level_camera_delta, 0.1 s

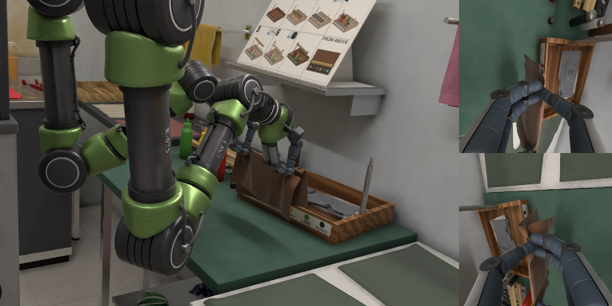R 165 345 1085, 36 90 24, -70 43 -58, 0, tips 0 -8 141, 12 1 144, -12 3 144. L 66 345 1208, 31 90 30, 72 -42 55, 0, tips 0 11 142, 12 1 143, -12 1 145. Base. Camera 532, 3 28 96, 100 -10 0

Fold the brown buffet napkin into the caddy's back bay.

R525494531503495490500t500513493i500487493m500490495 L521495527509496495500t500485493i500509495m500516491 B500500500
